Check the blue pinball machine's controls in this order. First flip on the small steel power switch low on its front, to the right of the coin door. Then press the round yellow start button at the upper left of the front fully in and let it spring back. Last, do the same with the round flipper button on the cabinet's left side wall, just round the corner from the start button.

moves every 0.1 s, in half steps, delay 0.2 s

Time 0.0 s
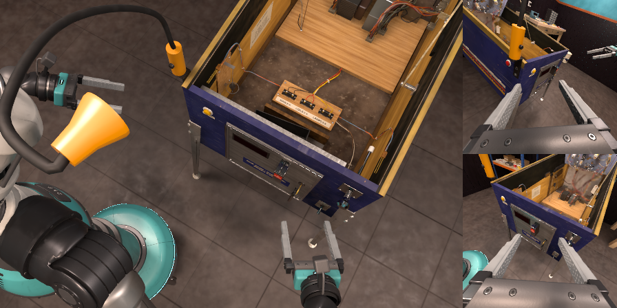C571 R541698277502555583600498499080e482693205 L434703356594533500514459410080e324704319

hold
R500506500 L500506500
R500520500e500518500 L500520500e500518500
R500536500e500536500 L500536500e500536500
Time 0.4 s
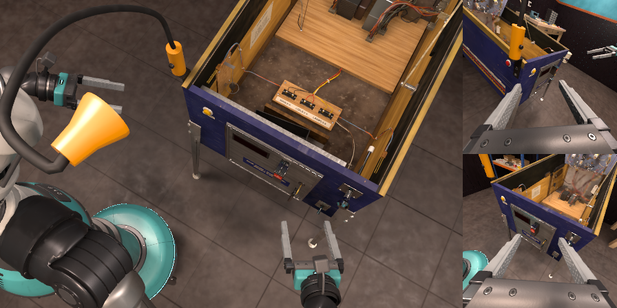C571 R541698277502555583600498499080e482693205 L434703356594533500514459410080e324704319

R500548500e500546500 L500548500e499546498
R500550500e498546501 L500550500e501546497
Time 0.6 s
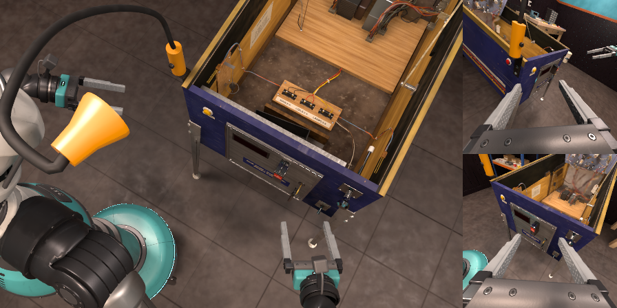C571 R541701277502555583600498499080e482695205 L434706355594533500514459410080e324705319

R500548500e498544501 L500548500e501544497
R500536500e502540499 L500536500e499540503
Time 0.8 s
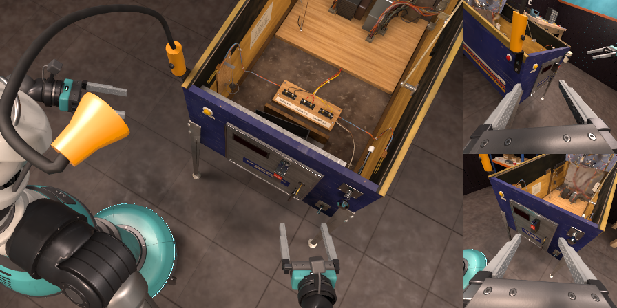C571 R541707277502555583600498499080e482700205 L434711355594533500514459410080e324710319

R500520500e504530499 L500520500e500530507
hold
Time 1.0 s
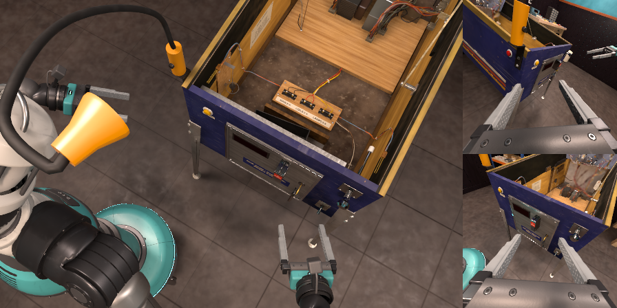C571 R541712277502555583600498499080e482705205 L434716355594533500514459410080e324715319

hold
hold
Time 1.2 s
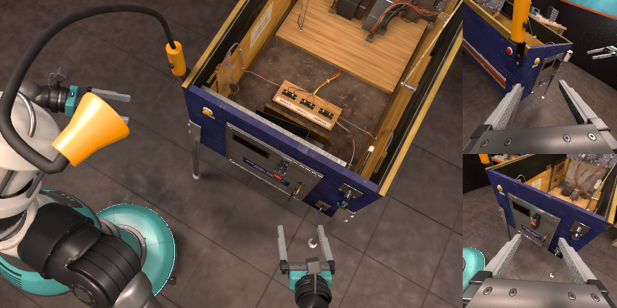C571 R541713277502555583600498499080e482708205 L434718355594533500514459410080e324718319

hold
R500504500500500500460 L502502499500500500460
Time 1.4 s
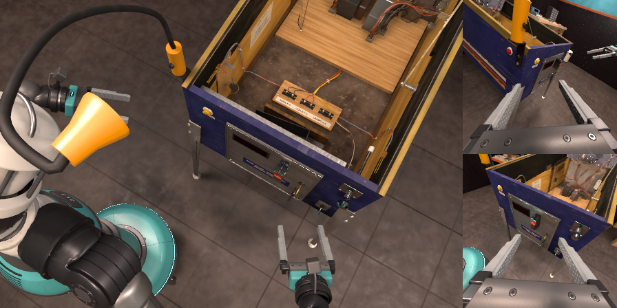C571 R541713277502555583600498500080e482708205 L434717356594533500514459410080e324719320

R504520502500506500460 L515506497504500502460
R509540503502512499460 L531510496507500503460
R515562505503516501460 L550516496512500504460
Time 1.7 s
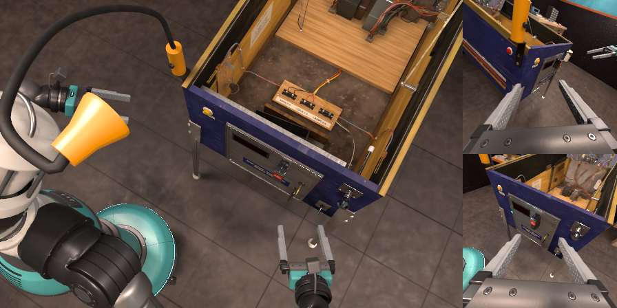C571 R541713277502555583600498500080e482708205 L434718355594533500514459410080e324719319

R519576507503520501460 L563522494516500506460
R522590507502526499460 L572526493517500508460
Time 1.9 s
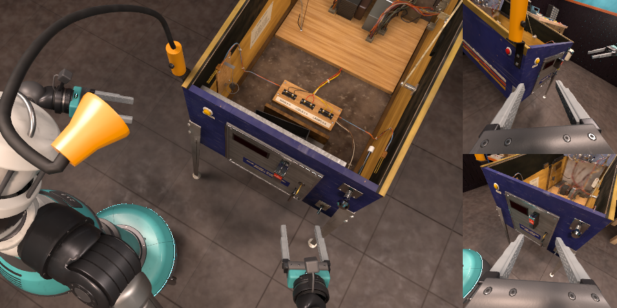C571 R542717277505555583600497495062e480710205 L437719355594534501514462409061e326720321

R524598508503528498460 L577526493520500508460
R524600508503528498465 L578526492520500508465
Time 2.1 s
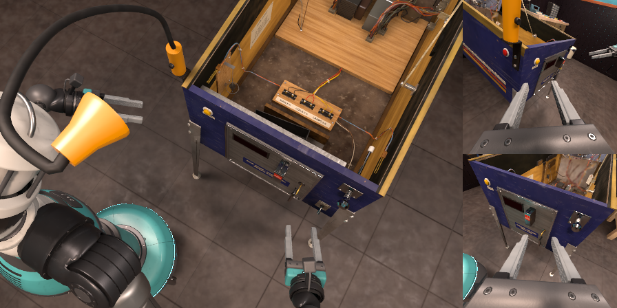C571 R544725278511554583599498488044e476714207 L444721354593536503515468407043e332723323

R525598510504528499500 L580526491520500508500
R527598511503528501500 L578528492520502508500
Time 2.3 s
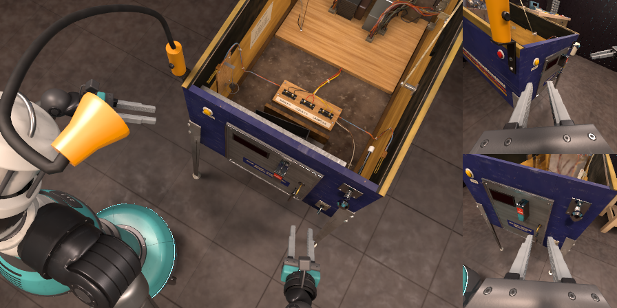C571 R546736279520553582597497478026e471719209 L453724354592539505516475405025e340727324

R528598513502528499500 L578528492520502508500
R529596515502528499500 L569524493517500508500
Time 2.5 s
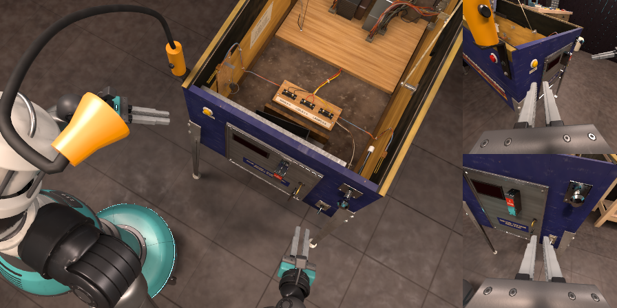C571 R549746280529552581595498468008e467723213 L461727352591541508516482403007e349731325

R528596517503528498500 L561520494515500505500
R530596521503528498500 L543514496512500504500
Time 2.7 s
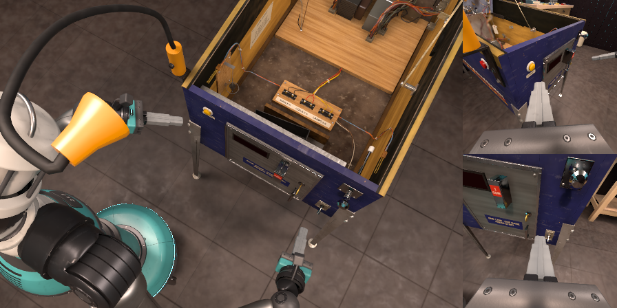C571 R552757281537551578591498458000e464727217 L470730352590543510516490402000e358733325

R531594522502528499500 L527510497507500503500
R535592525503530501500 L513504498504500502500
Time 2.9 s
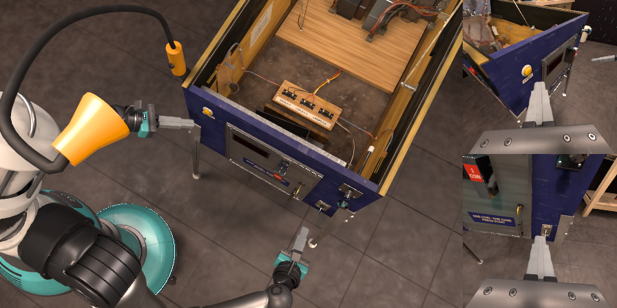C571 R555767283545550574586498449000e463731224 L477732351589545513516496401000e364734324

R536590526503528501500
R532580527502524499500
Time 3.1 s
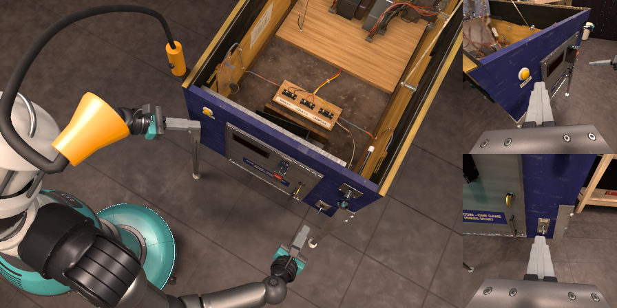C571 R559778286552549570581499441000e462733231 L480733350588545514516499401000e368734323

R527566523502522499500
R519548518500516500500
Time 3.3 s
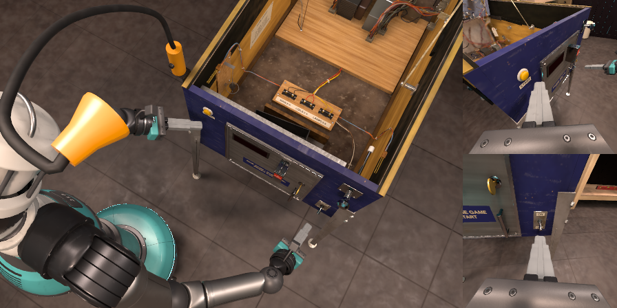C571 R562788289559548565574500433000e465735239 L480733350588546514516500401000e368734323

R513532513500510500500
R508516505500506500500
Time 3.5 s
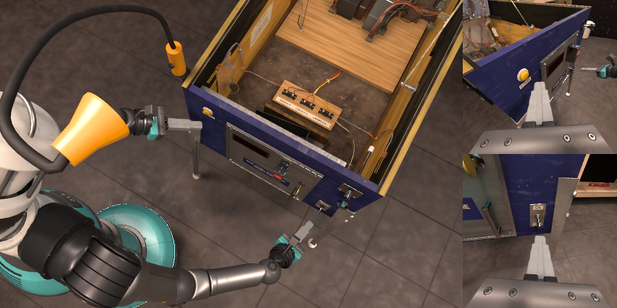C571 R565795291565547560568500427000e468735246 L480733350588546514516500401000e368734323

hold
hold
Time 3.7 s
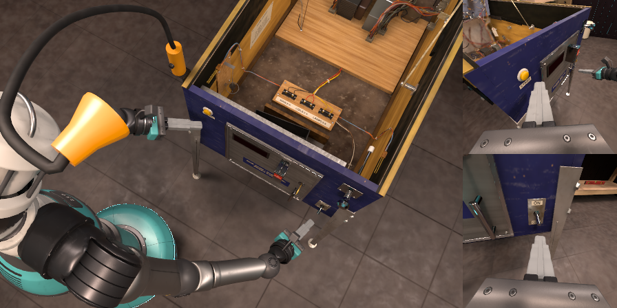C571 R567799293567547558565500424000e470734250 L480733350588546514516500401000e368734323

hold
R509504503
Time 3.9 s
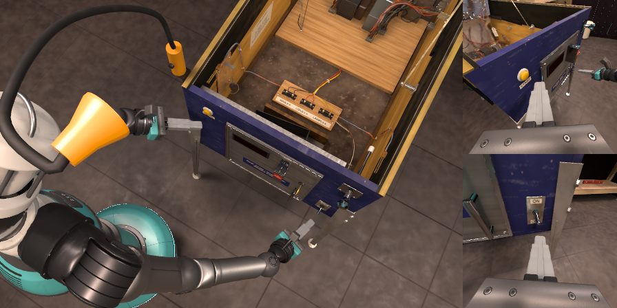C571 R567799293567547557565500424000e470734251 L480733350588546514516500401000e368734323

R518506510
R522504519
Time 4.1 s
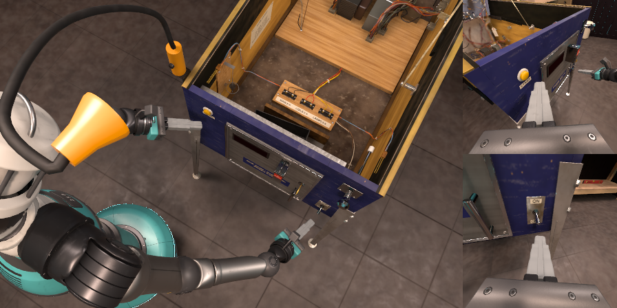C571 R567799293567547557565500424000e470734251 L480733350588546514516500401000e368734323

R520504527
R518500527
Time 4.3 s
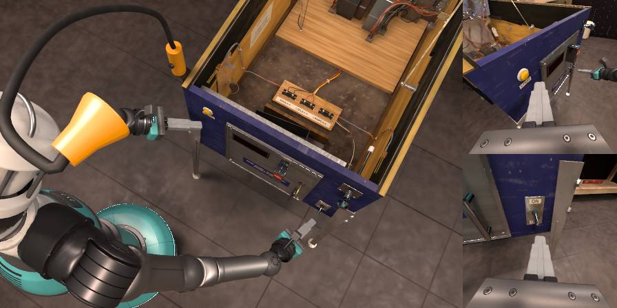C571 R569800294567547557565500424000e474733253 L480733350588546514516500401000e368734323

R513492520
R507484510
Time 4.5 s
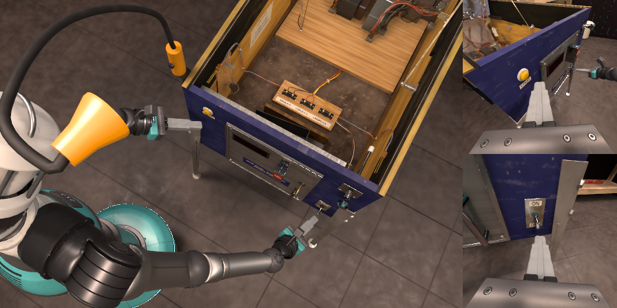C571 R571800297567547557565500424000e477731255 L480733350588546514516500401000e368734323

R503474505
R501470502
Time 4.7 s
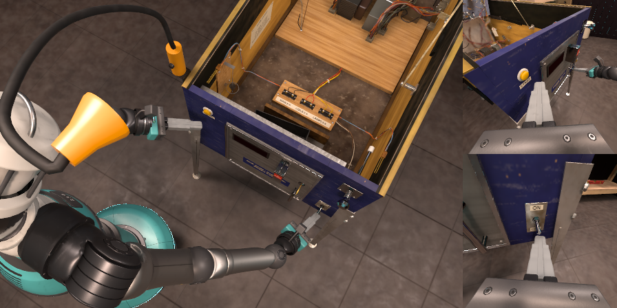C571 R573800299567547557565500424000e479730257 L480733350588546514516500401000e368734323

R502466506 L500500500
R503476508
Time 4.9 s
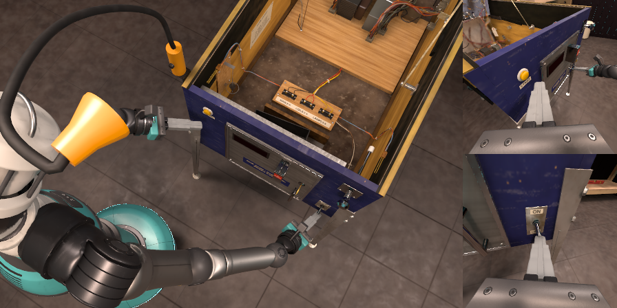C571 R573798299567548557565500424000e477731255 L480733350588546514516500401000e368734323

R498496501
hold
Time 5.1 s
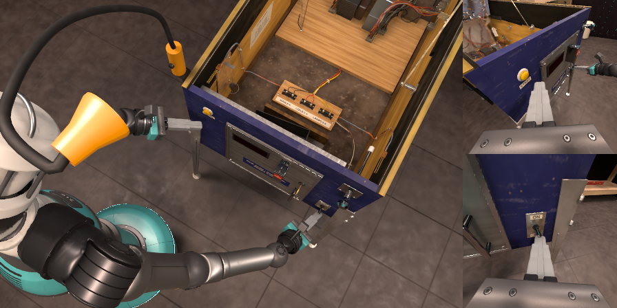C571 R573794300567547557565500424000e475732254 L480733350588545514516500401000e368734323

hold
L504498507
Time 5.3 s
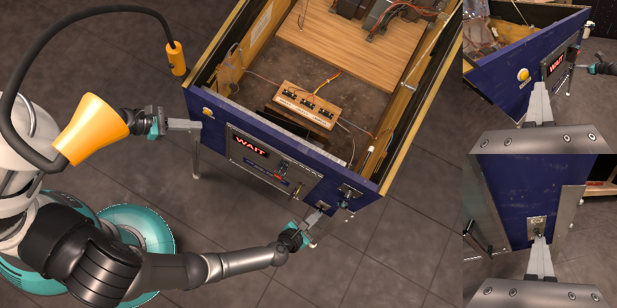C571 R573793300567547557565500424000e475733253 L480733350588546514516500401000e368734323

L510496515
L513496523
L513496523
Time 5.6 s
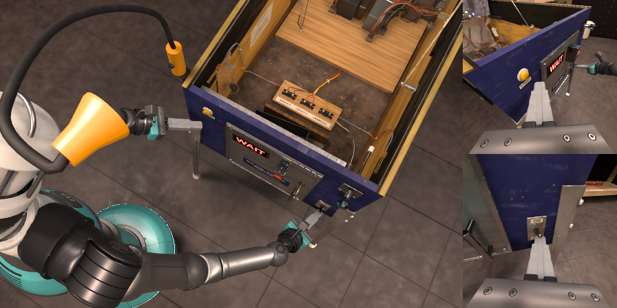C571 R573793300567547557565500424000e475733253 L481733351588546514516500401000e369734324

L513496520
L512498518
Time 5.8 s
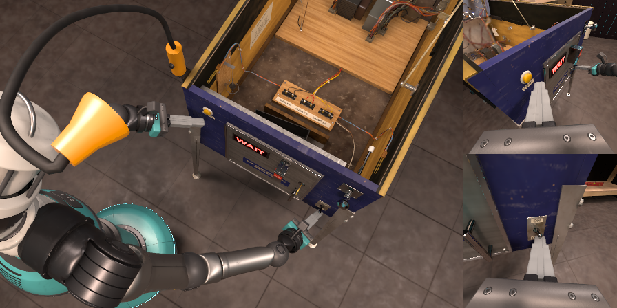C571 R573793300567547557565500424000e475733253 L482733353588546514516500401000e370733325

L508500516
L506502513
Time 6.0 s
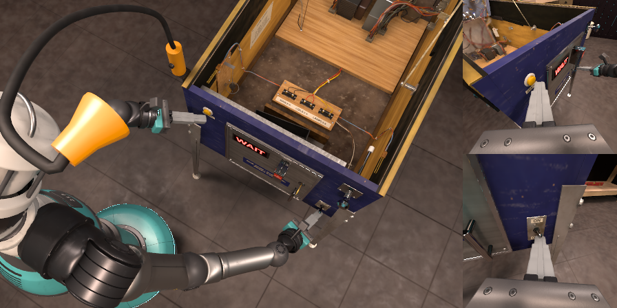C571 R573794300567547557565500424000e475733253 L484732355588546514516500401000e372732327

hold
L503502508500498500500
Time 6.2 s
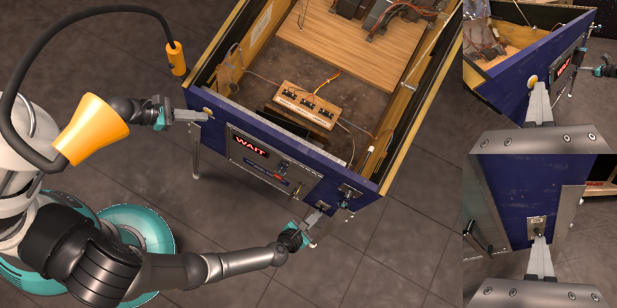C571 R573793300567547557565500424000e475733253 L485732357588545514516500401000e373732328

hold
hold
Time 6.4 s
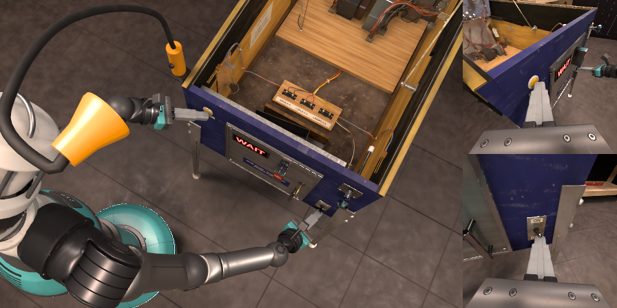C571 R573793300567547557565500424000e475733253 L485732357588545514515500401000e373732329

R489500483500500500540 L487500492501504502500
R478498462500500500540 L470500479501508504500
R461490444500500500540 L444498480501514509500
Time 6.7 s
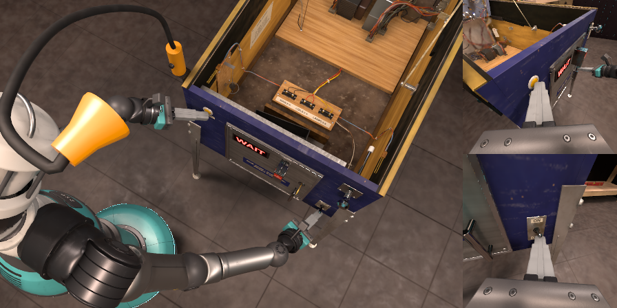C571 R573793299567547557565500424000e475733253 L485732357588545513515500401000e373732329

R454482437500500500540 L428496492502518511500
R454478437500500500540e440510437 L423496522500522512500
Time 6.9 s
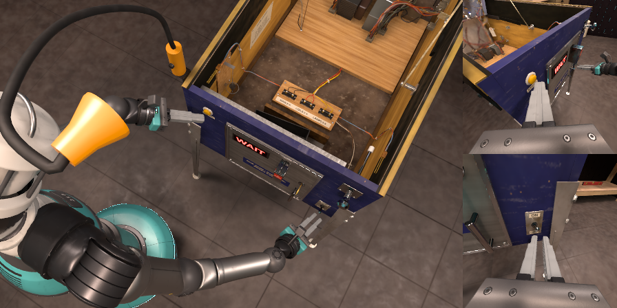C571 R570793294567547557565500424015e471734250 L480732354588547510511500401000e370732329

R457478445500500500540 L432496549500522512500
R468484459502500499540 L447496573500522512500
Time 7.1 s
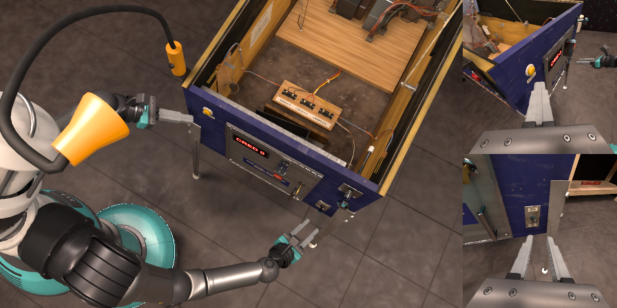C571 R564791287567547557564500424033e464736244 L472731355586551504504502400000e363730332

R480488473502500499533 L464496583500522512500
R491494489 L483498590502522511500
